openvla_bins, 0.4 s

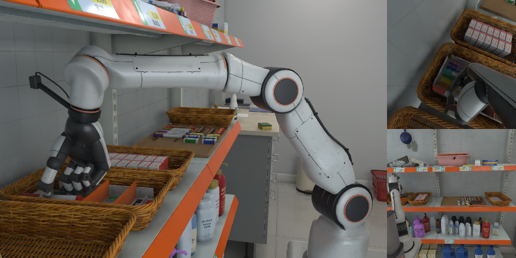R -308 152 820, -39 87 -29, 13 36 92, 0, tips 25 52 155, 26 80 157, 9 64 89, -15 60 80, -31 59 73. Base. Camera 357, 1 -98 -19

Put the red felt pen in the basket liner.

128 133 130 128 128 128 0 127 127 128 127 129 128 128 128 128 128 128 128 128 128 128 128 128 128
